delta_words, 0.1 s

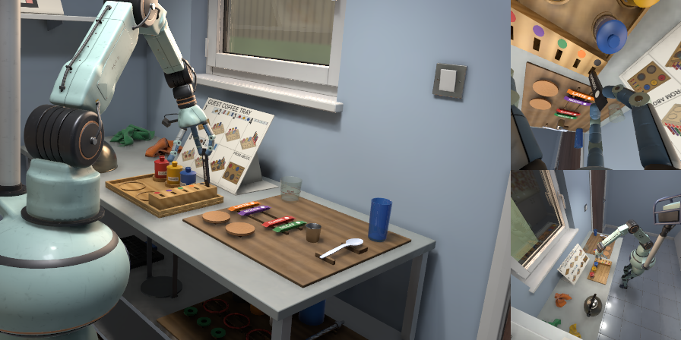R -148 398 1555, 31 95 -1, 69 -21 69, 88, tips 0 -116 124, 18 10 147, -18 9 147. Base. Camera 560, 1 28 96, 100 -5 0

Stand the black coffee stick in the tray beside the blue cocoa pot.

R down 4 tipaway 1 tipleft 1 close 2t500500501i499500499m501500500 B500500500
